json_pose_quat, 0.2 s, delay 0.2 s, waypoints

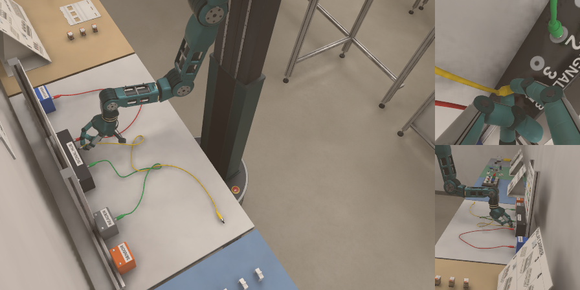R 536 -131 905, 74 -12 -67, 66 -10 74, 20, tips 0 29 104, 11 6 153, -11 6 154. Base. Camera 801 755 2256, -42 -35 -84, -75 65 10
{"arm": {"position": [0.536, -0.131, 0.905], "rotation": [0.310, 0.694, 0.594, 0.264], "gripper": 0.020, "thumb": [0.000, 0.029, 0.104], "index": [0.011, 0.006, 0.153], "middle": [-0.011, 0.006, 0.154]}, "base": [0.000, 0.000, 0.000]}

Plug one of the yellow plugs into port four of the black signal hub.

{"arm": {"position": [0.538, -0.131, 0.905], "rotation": [0.313, 0.692, 0.594, 0.264], "gripper": 0.006, "index": [0.000, 0.000, 0.147], "middle": [0.001, 0.000, 0.147]}, "base": [0.000, 0.000, -0.001]}
